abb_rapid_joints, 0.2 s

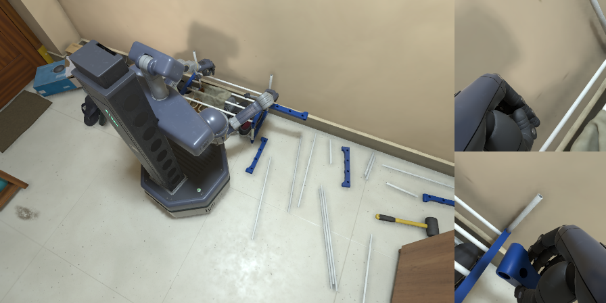R joints -32 31 53 103 4 -86 -40, 539 -200 375, 15 5 -99, 94 29 15, 27, tips 15 23 124, 21 70 125, 5 60 126, -12 60 122, -28 63 109. L joints 59 21 -58 107 30 -61 -11, 539 201 373, 33 -10 -94, -90 28 -34, 0, tips 21 -44 80, 17 -47 124, 7 -43 74, -10 -40 66, -22 -38 60. Torso joints 40. Base. Camera -334 -658 1586, 35 33 -88, 61 -79 -5
T_ROB_R: MoveAbsJ [-32.0,31.3,52.5,103.0,4.4,-86.4,-40.4], vmax, fine, tool0;
T_ROB_R: g_MoveTo 27.0;
T_ROB_R: Set_thumb [15.3,23.2,124.1];
T_ROB_R: Set_index [20.8,70.3,124.6];
T_ROB_R: Set_middle [4.7,60.1,125.6];
T_ROB_R: Set_ring [-12.3,60.2,121.7];
T_ROB_R: Set_little [-28.0,62.6,109.5];
T_ROB_L: MoveAbsJ [58.9,21.0,-57.8,107.1,29.9,-60.8,-10.9], vmax, fine, tool0;
T_ROB_L: g_MoveTo 0.0;
T_ROB_L: Set_thumb [21.1,-43.8,80.3];
T_ROB_L: Set_index [17.4,-47.5,124.1];
T_ROB_L: Set_middle [6.6,-43.3,74.3];
T_ROB_L: Set_ring [-10.2,-40.1,66.4];
T_ROB_L: Set_little [-22.5,-38.5,60.0];
Set_torso [40.5];
Set_base [0.0,0.0,0.0];

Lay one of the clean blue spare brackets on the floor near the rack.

T_ROB_R: MoveAbsJ [-31.9,31.3,52.5,102.9,4.3,-86.2,-40.5], vmax, fine, tool0;
T_ROB_R: g_MoveTo 12.0;
T_ROB_R: Set_thumb [14.4,42.3,119.1];
T_ROB_R: Set_index [20.4,62.0,122.9];
T_ROB_R: Set_middle [4.9,50.2,120.8];
T_ROB_R: Set_ring [-12.8,58.1,120.9];
T_ROB_L: MoveAbsJ [58.8,21.0,-57.8,107.0,29.9,-60.7,-10.9], vmax, fine, tool0;
T_ROB_L: Set_thumb [21.9,-44.0,80.5];
T_ROB_L: Set_index [16.8,-47.0,124.6];
T_ROB_L: Set_middle [6.6,-43.0,74.5];
T_ROB_L: Set_ring [-10.2,-40.1,66.3];
T_ROB_L: Set_little [-22.7,-38.6,60.7];
Set_base [-41.1,-25.9,5.9];
